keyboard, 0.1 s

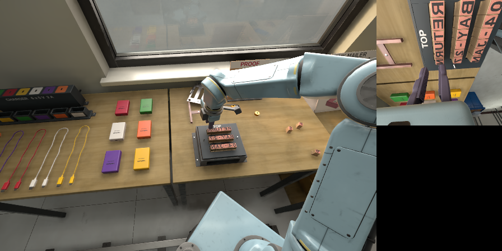R 89 511 356, 0 100 -6, 27 -6 -96, 22. Base. Camera 628, 0 82 57, 100 0 0

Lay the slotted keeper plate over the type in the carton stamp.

> a3 f1 w27 k1 q3
